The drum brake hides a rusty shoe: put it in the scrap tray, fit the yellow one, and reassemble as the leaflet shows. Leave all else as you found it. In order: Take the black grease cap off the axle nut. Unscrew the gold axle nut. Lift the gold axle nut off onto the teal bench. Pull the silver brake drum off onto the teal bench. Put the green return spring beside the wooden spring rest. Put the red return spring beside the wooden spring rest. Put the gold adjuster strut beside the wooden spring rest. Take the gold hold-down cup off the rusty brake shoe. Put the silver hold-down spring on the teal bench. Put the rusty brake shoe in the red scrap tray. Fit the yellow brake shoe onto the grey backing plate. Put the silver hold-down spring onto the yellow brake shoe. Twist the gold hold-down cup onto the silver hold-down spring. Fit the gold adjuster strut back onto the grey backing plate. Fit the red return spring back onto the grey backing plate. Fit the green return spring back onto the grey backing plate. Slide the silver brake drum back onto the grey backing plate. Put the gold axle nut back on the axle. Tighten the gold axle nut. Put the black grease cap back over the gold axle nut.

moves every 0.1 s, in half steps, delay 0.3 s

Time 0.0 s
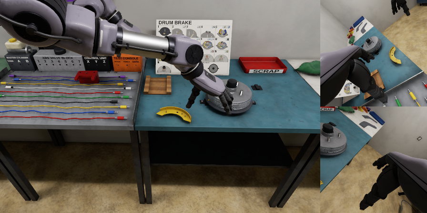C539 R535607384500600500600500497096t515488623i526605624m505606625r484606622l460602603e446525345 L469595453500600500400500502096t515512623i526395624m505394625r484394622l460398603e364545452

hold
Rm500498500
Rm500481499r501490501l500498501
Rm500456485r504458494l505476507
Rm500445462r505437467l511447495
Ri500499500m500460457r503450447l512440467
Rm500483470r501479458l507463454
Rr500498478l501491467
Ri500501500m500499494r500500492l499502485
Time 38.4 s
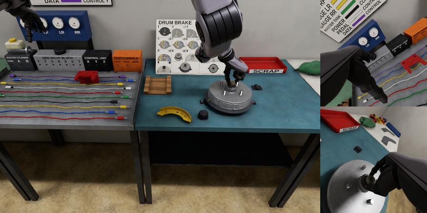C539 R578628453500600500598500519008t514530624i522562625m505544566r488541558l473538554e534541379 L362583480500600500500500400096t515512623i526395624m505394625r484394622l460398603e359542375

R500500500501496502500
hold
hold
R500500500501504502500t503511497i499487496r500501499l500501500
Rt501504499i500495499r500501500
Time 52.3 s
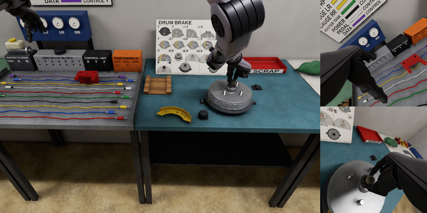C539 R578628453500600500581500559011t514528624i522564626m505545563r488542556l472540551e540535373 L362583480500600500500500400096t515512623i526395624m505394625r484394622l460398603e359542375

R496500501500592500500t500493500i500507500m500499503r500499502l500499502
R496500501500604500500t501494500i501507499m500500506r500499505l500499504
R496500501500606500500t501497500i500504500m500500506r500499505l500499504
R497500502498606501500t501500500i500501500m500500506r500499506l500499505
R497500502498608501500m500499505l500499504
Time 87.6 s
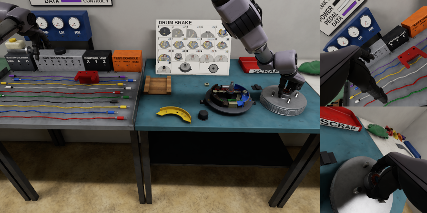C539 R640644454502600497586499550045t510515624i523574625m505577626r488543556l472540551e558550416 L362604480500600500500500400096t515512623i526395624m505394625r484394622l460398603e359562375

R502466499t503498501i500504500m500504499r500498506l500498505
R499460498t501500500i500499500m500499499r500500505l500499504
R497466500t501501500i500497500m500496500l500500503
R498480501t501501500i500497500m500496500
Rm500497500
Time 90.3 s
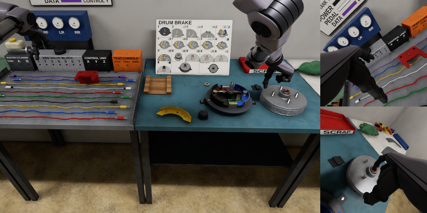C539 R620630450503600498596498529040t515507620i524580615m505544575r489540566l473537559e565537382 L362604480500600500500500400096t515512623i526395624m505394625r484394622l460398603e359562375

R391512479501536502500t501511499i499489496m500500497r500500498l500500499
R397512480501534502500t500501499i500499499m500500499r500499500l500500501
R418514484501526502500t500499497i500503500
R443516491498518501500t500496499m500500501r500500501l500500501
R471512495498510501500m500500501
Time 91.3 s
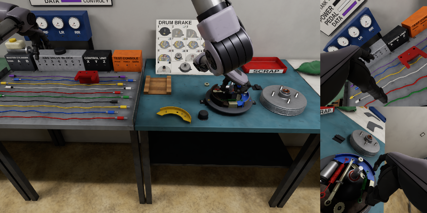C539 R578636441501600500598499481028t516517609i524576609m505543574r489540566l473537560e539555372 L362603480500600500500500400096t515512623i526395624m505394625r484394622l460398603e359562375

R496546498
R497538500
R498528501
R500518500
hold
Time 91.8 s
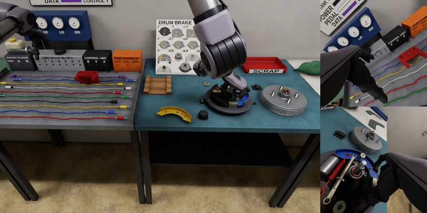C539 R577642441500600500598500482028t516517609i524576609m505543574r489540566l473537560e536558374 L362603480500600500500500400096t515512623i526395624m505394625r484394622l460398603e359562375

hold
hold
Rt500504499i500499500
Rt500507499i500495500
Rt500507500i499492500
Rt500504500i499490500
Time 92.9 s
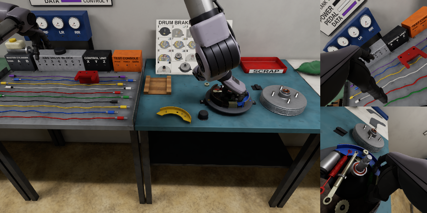C539 R577646441500600500598500482021t515521609i523570610m505543574r489540566l473537560e534560375 L362604480500600500500500400096t515512623i526395624m505394625r484394622l460398603e359562375

Rm500500497r500500497l500500498
Rt500505499i499495499r500501498l500501498
Rt500506499m500500497r500501498
R500496500t501507498i500494498r500501498l500501498
R499490498t501508498i500493498m500500497r500501497l500500498
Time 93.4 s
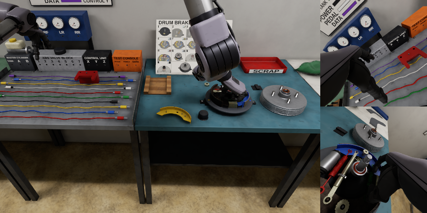C539 R577646441500600500598500482020t516521608i523570609m505544570r489540562l473537557e534560375 L362604480500600500500500400096t515512623i526395624m505394625r484394622l460398603e359562375

R500482500t501507498m500500497l500501498
R500474500r500501497l500501498
R497456502t501506499i500494498m500501498l500501498
R487446502m500501498l500501498
R453460511
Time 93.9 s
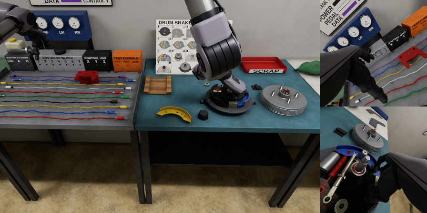C539 R577644441500600500598500482020t515522608i523570610m505544566r488542558l473539554e535559374 L362603480500600500500500400096t515512623i526395624m505394625r484394622l460398603e359562375

R419486519
R401500525500494500500
R405502527500482500500
R419504529500454500500
R433508531500426500500
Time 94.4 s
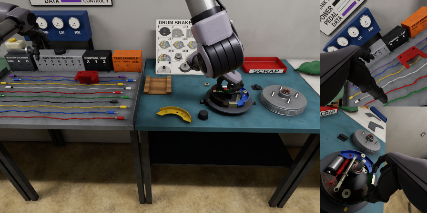C539 R568635443500600500598500482020t515522609i523570610m505545563r488543556l472540551e531559371 L362604480500600500500500400096t515512623i526395624m505394625r484394622l460398603e359562375

R439510532500412500500
R435510534500408500500
R435512534501410502500
R437512533501410502500
R438512534501410502500
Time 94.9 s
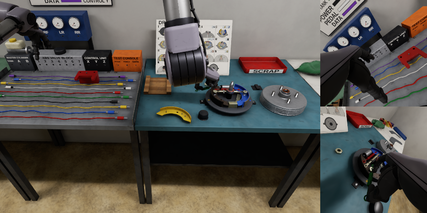C539 R547636451501600500595499530020t515522609i523570610m505545563r488543556l472540551e512562366 L362604480500600500500500400096t515512623i526395624m505394625r484394622l460398603e359562375

R437514536501410502500
R438512534502412503500
R441510532502414503500
R443510534501414502500
R439512536501412502500
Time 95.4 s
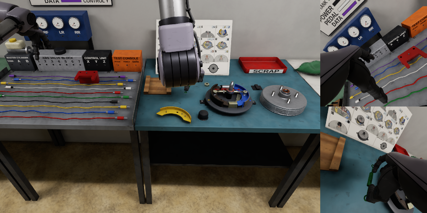C539 R529639460501600499543500590020t515522609i523570610m505545563r488543556l472540551e508561363 L362603480500600500500500400096t515512623i526395624m505394625r484394622l460398603e359562375

R435512537501408502500
R437512536500410503500
R437512536500410503500
R435512537500408503500
R438512534500410503500
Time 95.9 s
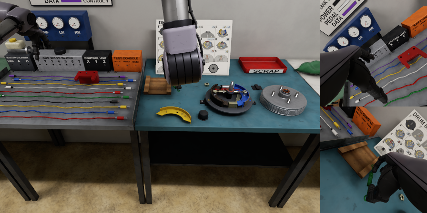C539 R513643469501600501464500593020t515522609i523570610m505545563r488543556l472540551e512565372 L362603480500600500500500400096t515512623i526395624m505394625r484394622l460398603e359562375

R440510533498414501500
R452512526498430501500
R468514517497454502500
R485510506497476502500
R495502504
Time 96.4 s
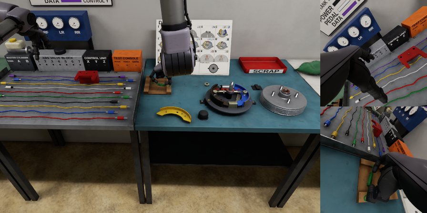C539 R496646478500600501408500538020t515522609i523570610m505545563r488543556l472540551e509572396 L362604480500600500500500400096t515512623i526395624m505394625r484394622l460398603e359562375

R500500500500498500500
hold
hold
R505516504500504500500
R509530506
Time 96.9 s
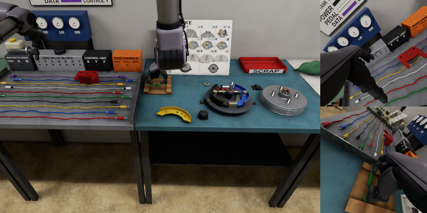C539 R492648480499600500401499517020t515522609i523570610m505545563r488543556l472540551e506573405 L362604480500600500500500400096t515512623i526395624m505394625r484394622l460398603e359562375

R508528504500504500500
R503518500
hold
hold
hold
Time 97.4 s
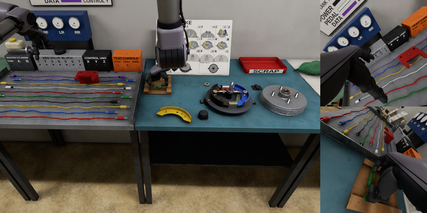C539 R493652481499600500402499519020t515522609i523570610m505545563r488543556l472540551e506573407 L362603480500600500500500400096t515512623i526395624m505394625r484394622l460398603e359562375

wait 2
Rt501503499i500497499
Rt499500500i500499500
R498498501t500499500i500501500
hold
R500494500t500498500i500502500m500500501
R502486499t500496500i500505500m500499504r500499503l500499503
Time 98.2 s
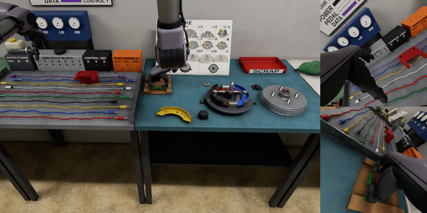C539 R493653481499600500402499519021t515521609i523570610m505545563r488543556l472540551e506573407 L362603480500600500500500400096t515512623i526395624m505394625r484394622l460398603e359562375

R502464499t501493502i501507501m500499507r500499505l501498505
R510448497t501491506i501510506m500499507r500499505l501498506
R547454492t500494505m500500506r500499505
R586474485500498500500t499496504i500504504m500500504r500499505l500500503
R607484479t500499501l500500502
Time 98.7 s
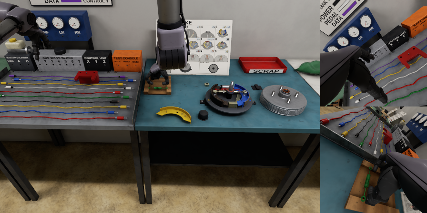C539 R493648481499600500402499519029t515516610i524576611m505543568r488542560l473538555e506573406 L362603480500600500500500400096t515512623i526395624m505394625r484394622l460398603e359562375

R608486481
R608486481m500500501
R605486480500498500500
R609486478
R607488479
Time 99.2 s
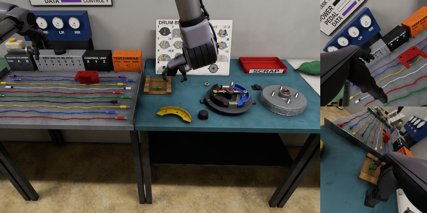C539 R517641477499600500402499519037t515511615i524582616m505543573r489540566l473538559e527568400 L362603480500600500500500400096t515512623i526395624m505394625r484394622l460398603e359562375

R608488481
R608486481
R607486482500498500500
R605486480
R604486481499498498500
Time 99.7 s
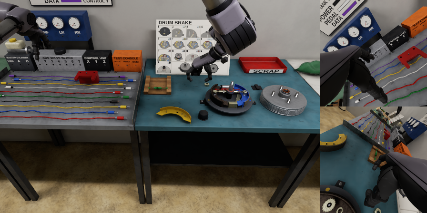C539 R543638472499600500402499518037t515511615i524582616m505543574r489540566l473538559e551556400 L362604480500600500500500400096t515512623i526395624m505394625r484394622l460398603e359562375

R597488482
R575496486
R550502490
R524504495
hold
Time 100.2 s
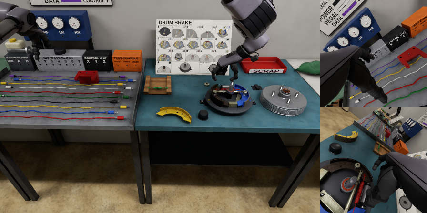C539 R573634467500600500401500516037t515511615i524582616m505543574r489540566l473538559e563545406 L362604480500600500500500400096t515512623i526395624m505394625r484394622l460398603e359562375

hold
hold
R500522500
R500540500502498499500
R498544501
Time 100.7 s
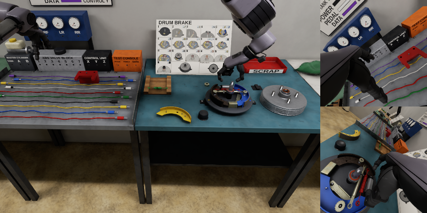C539 R578634466500600500401500516037t515511615i524582616m505543574r489540566l473538559e563544409 L362603480500600500500500400096t515512623i526395624m505394625r484394622l460398603e359562375

R500536500
R500526500
R498518501
R500508500
hold
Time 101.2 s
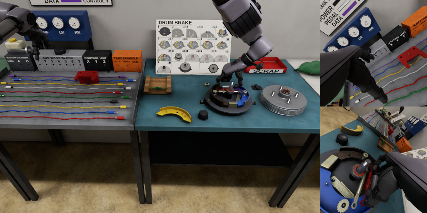C539 R578643466500600501401500516037t515511615i524582616m505543574r489540566l473538559e558549416 L362603480500600500500500400096t515512623i526395624m505394625r484394622l460398603e359562375

hold
R500502500
hold
hold
R500504500t500502498i500498498
R500508500t500505494i500495494
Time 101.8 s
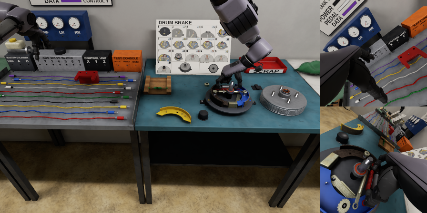C539 R578645466500600501401500515037t515511615i524582616m505543574r489540566l473538559e557550419 L362604480500600500500500400096t515512623i526395624m505394625r484394622l460398603e359562375

Ri500495494
Rt500501501i500498501
Rt500503503i499496503m500500498r500500498l500500499
Rm500500497r500500497l500500497
Rt500505498i499494498m500500497
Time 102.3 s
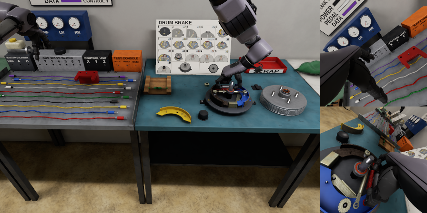C539 R578646466500600501401500516033t515514610i524580611m505543574r489540566l473538559e556550420 L362604480500600500500500400096t515512623i526395624m505394625r484394622l460398603e359562375

Rm500500497r500500497
hold
R499498498t501506499m500500497r500501498l500501498
R499492498t501507499i499493499m500500497r500501498
R500484500t501508498m500500497r500501497l500500498
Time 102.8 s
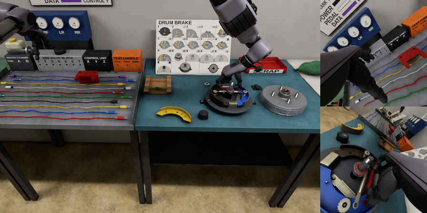C539 R578645466500600500401500515033t515514611i524579612m505543571r489541562l473538556e556550420 L362604480500600500500500400096t515512623i526395624m505394625r484394622l460398603e359562375

R501474502t501508499m500500497l500501498
R501456502t501507499m500500497r500501497l500501498
R493444500m500501498l500501498
R462458509m500501498r500501498l500501498
R426486521t501506499
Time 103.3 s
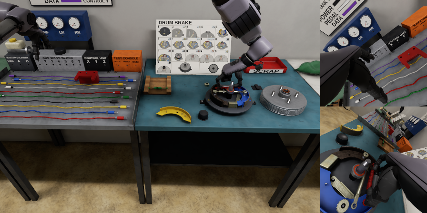C539 R578642466500600501401500515032t515514611i524580612m505543566r488542558l473539554e558549415 L362603480500600500500500400096t515512623i526395624m505394625r484394622l460398603e359562375

R403504528
R403508528
R406510528
R405512530
R405512530
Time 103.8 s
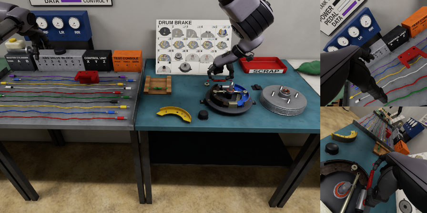C539 R564635469501600500401501515033t515514611i524580612m505544563r488543556l472540551e561548405 L361603480500600500500500400096t515512623i526395624m505394625r484394622l460398603e359562375

R406514528
R409516526
R405516527
R406516528
R406516528
